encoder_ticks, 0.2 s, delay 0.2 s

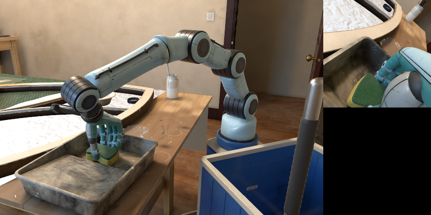R joints -112 32 27 48 -21 104 146, 71 677 817, 0 0 -100, 83 -56 0, 40, tips 19 21 149, 24 79 150, 4 79 150, -15 74 146, -33 74 130. Camera -740 768 1251, 88 -33 -34, -35 -94 0
777,2417,2353,2594,1815,3231,3712,40,19,21,149,24,79,150,4,79,150,-15,74,146,-33,74,130

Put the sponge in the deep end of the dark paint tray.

777,2417,2357,2597,1816,3223,3714,24,18,30,148,24,74,149,4,76,149,-15,72,145,-33,75,130
